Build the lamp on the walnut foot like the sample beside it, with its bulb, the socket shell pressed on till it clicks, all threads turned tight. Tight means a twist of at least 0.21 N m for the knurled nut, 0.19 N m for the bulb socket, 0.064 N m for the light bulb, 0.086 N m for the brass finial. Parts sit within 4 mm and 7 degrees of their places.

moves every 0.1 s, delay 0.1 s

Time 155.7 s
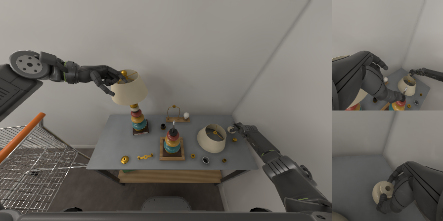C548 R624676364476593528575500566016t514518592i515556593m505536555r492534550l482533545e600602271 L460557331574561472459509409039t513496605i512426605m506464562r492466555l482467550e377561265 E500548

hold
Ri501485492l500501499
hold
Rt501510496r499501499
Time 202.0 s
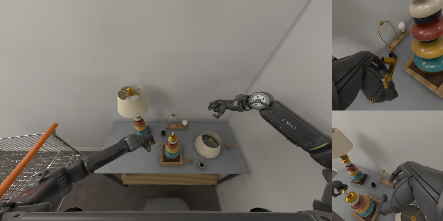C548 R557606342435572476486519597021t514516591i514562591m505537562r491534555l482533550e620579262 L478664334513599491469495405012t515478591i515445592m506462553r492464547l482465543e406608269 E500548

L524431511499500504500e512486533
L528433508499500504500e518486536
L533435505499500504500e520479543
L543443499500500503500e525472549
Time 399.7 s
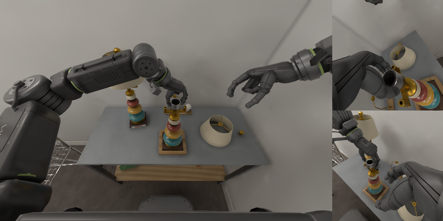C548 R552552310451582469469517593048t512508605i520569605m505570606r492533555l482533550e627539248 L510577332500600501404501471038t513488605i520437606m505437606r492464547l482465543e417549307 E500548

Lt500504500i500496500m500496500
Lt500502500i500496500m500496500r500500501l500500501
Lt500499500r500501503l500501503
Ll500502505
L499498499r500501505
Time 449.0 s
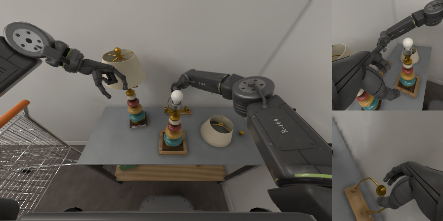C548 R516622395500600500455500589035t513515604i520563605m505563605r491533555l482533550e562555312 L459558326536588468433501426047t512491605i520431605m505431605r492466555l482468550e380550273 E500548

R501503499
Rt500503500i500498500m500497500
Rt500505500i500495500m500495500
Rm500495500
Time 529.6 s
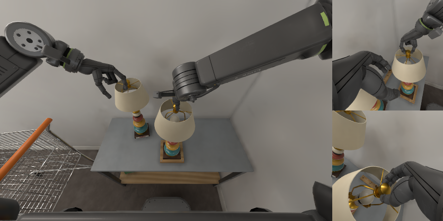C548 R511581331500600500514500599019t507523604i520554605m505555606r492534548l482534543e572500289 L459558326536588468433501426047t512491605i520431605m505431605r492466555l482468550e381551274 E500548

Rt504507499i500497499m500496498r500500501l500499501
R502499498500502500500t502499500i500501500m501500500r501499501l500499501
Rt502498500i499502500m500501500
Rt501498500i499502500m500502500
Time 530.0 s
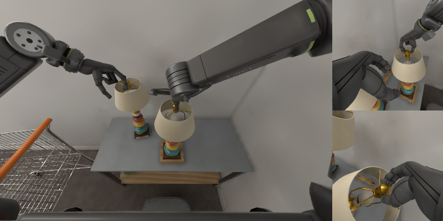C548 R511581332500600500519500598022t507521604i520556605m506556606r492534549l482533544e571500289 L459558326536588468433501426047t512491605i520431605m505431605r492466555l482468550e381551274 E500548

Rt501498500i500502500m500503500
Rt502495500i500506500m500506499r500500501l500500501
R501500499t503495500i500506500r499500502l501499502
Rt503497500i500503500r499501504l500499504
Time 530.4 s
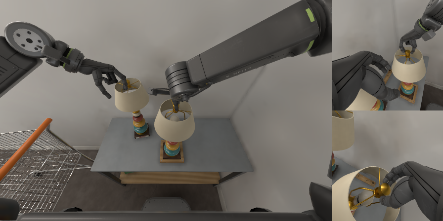C548 R511581332500600500519500598030t509518604i520560605m506561606r492533549l482533545e571500289 L459558326536588468433501426047t512491605i520431605m505431605r492466555l482468550e381551274 E500548

Rt503499500r499500504
Rr500500503l500500502
Rl501500501
Rr500500502l501500501
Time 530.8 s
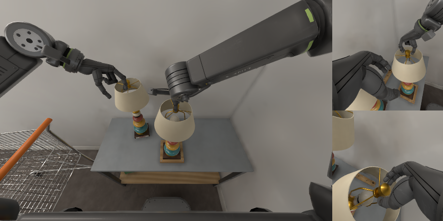C548 R511581332500600500519500598034t512516604i520562605m506563605r492533555l482532549e571500289 L459558326536588468433501426047t512491605i520431605m505431605r492466555l482468550e381551274 E500548

Rl500500501
hold
Rl500500501
hold
R501499499500499500500t500502500i500499500m499498500
R501499498500492500500t501505500i500498500
R501499498500484500500t500501500i500499500
R502499498500475500500t501506499i500497500m500497499
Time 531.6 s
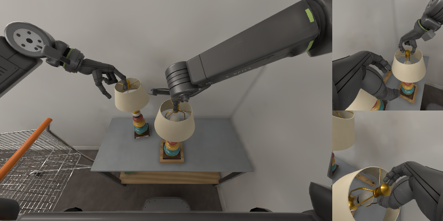C548 R511581332500600500515500599030t513519604i520561605m505561605r492534555l482532550e573500289 L459558326536588468433501426047t512491605i520431605m505431605r492466555l482468550e381551274 E500548

R502499499501470500500t500499500i500501500m501500500e528509496
R502499499500468500500i500501500m500501500
R502499498500471500500
R501499498500480501500
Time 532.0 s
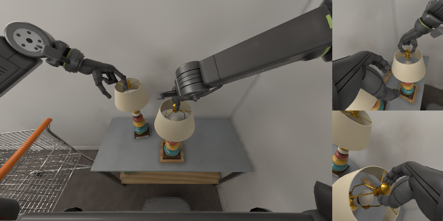C548 R511581332501600500484500599030t513519604i520561605m505561605r492534555l482532550e581503288 L459558326536588468433501426047t512491605i520431605m505431605r492466555l482468550e381550274 E500548

R501499498
hold
Rt500502500i500498500m500498500
Rt500504500i500496500m500496500
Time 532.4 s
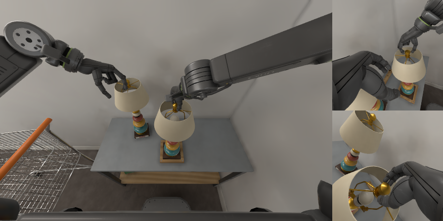C548 R511580331500600500471500596031t513518604i520561605m505561605r492534555l482532550e584504287 L459558326536588468433501426047t512491605i520431605m505431605r492466555l482468550e381550274 E500548

Rm500496500
Rt500503500i500496500m500496500
Rt500503500i500496500m500496500
Rt500498500i500501500m500495500
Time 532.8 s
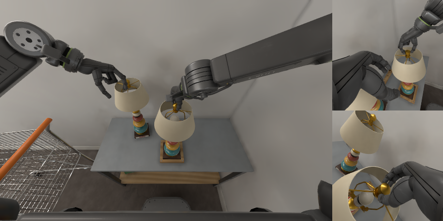C548 R511580331500600500471500596023t513521604i520557605m505556605r492534555l482532550e584504287 L459558326536588468433501426047t512491605i520431605m505431605r492466555l482468550e381550274 E500548

Rt500504499i499499499m500499499
Rt501515496i499494498m500496497r500500498l500501498
Rt502522494i499491498m500493497l501500498
Rt501516496i499493499m500493498r500500497l501500498
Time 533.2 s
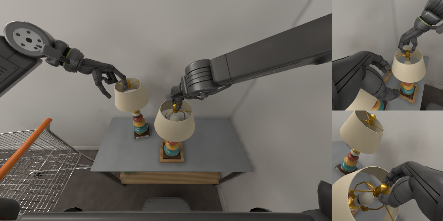C548 R511580331500600500471500596020t513523604i520556605m505556605r492534554l482533548e584504287 L459558326536588468433501426047t512491605i520431605m505431605r492466555l482468550e381550274 E500548

R501499499500501500500i499491498m500492498l501500498
R501499499500508500500m500491497r500500498
R501500499500516500500t501516495r500500498l500500498
R501500499500525499500r500500498l500500498e475489504
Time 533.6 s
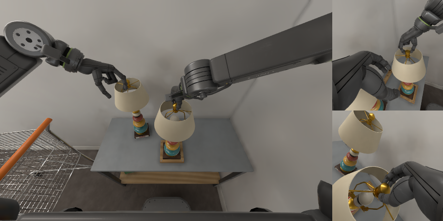C548 R511580332500600500477500597020t512523604i520556605m505556605r492533552l483533546e582504288 L459558326536588468433501426047t512491605i520431605m505431605r492466555l482468550e381550274 E500548

R500500499500531499500t503517495r500500498
R501500499501532500500r500500498l500501498
R501500499501529500500t506519494i498491497m499490496r500501498
R501500499501520500500t508521493i498491497m499489495
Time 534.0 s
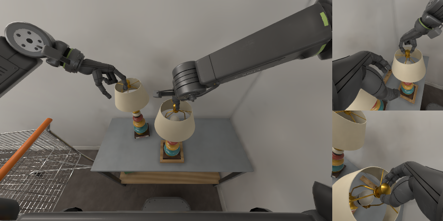C548 R511581332500600500509500600019t508524604i520554605m506556605r492534549l482534544e574501289 L459558326536588468433501426047t512491605i520431605m505431605r492466555l482468550e381551274 E500548

Rt510521493i498491497m499488495r500501499l500501499
hold
Rt512521492r500501499
hold
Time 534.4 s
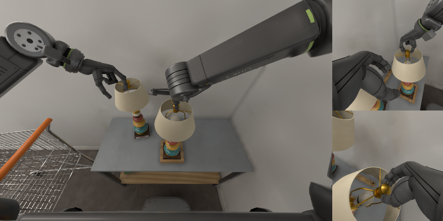C548 R511581332500600500518500598019t508524604i520554605m505556605r492535548l482535543e571500289 L459558326536588468433501426047t512491605i520431605m505431605r492466555l482468550e381551274 E500548

hold
Rt509516495i498493498m499491497
Rt503506499i499497499m500497499
Rt500499500i500501500m500501500
Rt500499500i500501500m500501500
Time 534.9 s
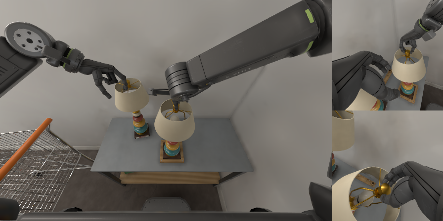C548 R511581332500600500518500598020t507523604i521555605m505556605r492535548l482535543e571500290 L459558326536588468433501426047t512491605i520431605m505431605r492466555l482468550e381551274 E500548

Rt501499500i500502500m500502500
Rt501498500i500502500m500503500
Rt501495500i500505500m500505500r500499501l500500501
Rt503495500i500505500r500498503l501498502
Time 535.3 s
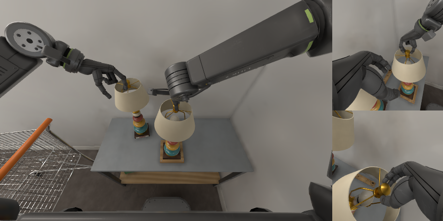C548 R511581332500600500519500598030t508518604i521560605m505561605r492534548l482534543e571500289 L459558326536588468433501426047t512491605i520431605m505431605r492466555l482468550e381551274 E500548

Rt504497501r500499505l500499504
Ri499502501l500499503
Rr500500502
Rt501500500r500500502l500500501
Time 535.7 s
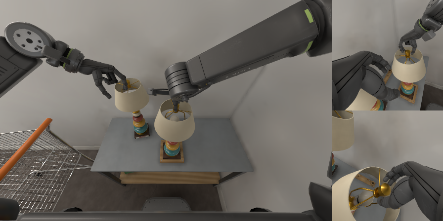C548 R511581332500600500519500598034t512516604i520563606m505563605r492534553l482533547e571500290 L459558326536588468433501426047t512491605i520431605m505431605r492466555l482468550e381551274 E500548

Rl500500501
Rr500500502l500500501
Rr500500502l500500503
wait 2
R502485499
R504472498499500501500
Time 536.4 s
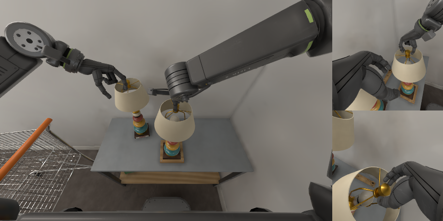C548 R511581332500600500519500598034t512516604i520563606m505563605r492534555l482533550e571500289 L459558326536588468433501426047t512491605i520431605m505431605r492466555l482468550e381551274 E500548

R515465497496502504500
R528469495492503509500e543501480
R545487494487505514500e561514480
R558503494485507518500
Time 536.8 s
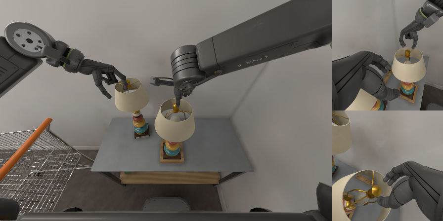C548 R516571331495600496521505598034t512516604i520563606m505563605r492534555l482533550e583499283 L459558326536588468433501426047t512491605i520431605m505431605r492466555l482468550e381551274 E500548

R566512491484507522500
R568512487485505524500e588561465
R565502482488501526500e584568453
R559490478492498527500
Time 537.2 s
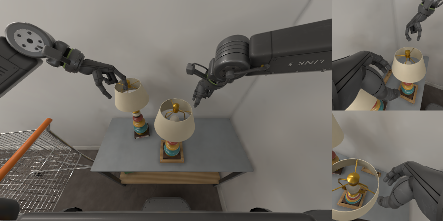C548 R534574328471594480523527593034t512516604i520563606m505563605r492534555l482533550e609515273 L459558326536588468433501426047t512491605i520431605m505431605r492466555l482468550e380551273 E500548

R550478476496494526500
R541471475499491524500
R530470479500490520500
R522474484501491516500
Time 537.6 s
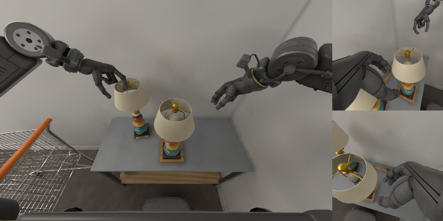C548 R549567321448581474509536593034t512516604i520563606m505563605r492534555l482533550e625534256 L459558326536588468433501426047t512491605i520431605m505431605r492466555l482468550e380551274 E500548

R513482490
R506491495500497505500
R502496497
hold
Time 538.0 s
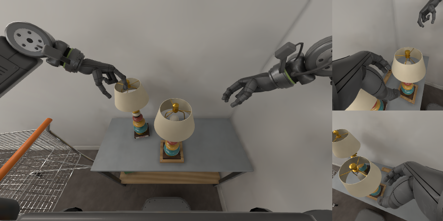C548 R553562318441575471499536593034t512516604i520563606m505563605r492534555l482533550e627538251 L459558326536588468433501426047t512491605i520431605m505431605r492466555l482468550e380551274 E500548

hold
hold
hold
hold
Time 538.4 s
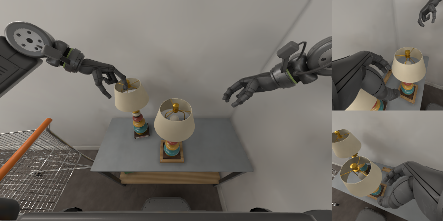C548 R553562317441575470498536593034t512516604i520563606m505563605r492534555l482533550e627539251 L459558326536588468433501426047t512491605i520431605m505431605r492466555l482468550e380551274 E500548

R499499499
hold
hold
R499500499
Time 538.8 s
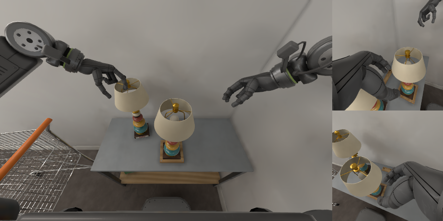C548 R553562318441575470498536593034t512516604i520563606m505563605r492534555l482533550e627538251 L459558326536588468433501426047t512491605i520431605m505431605r492466555l482468550e380551274 E500548

hold
hold
hold
hold
R500499498
done
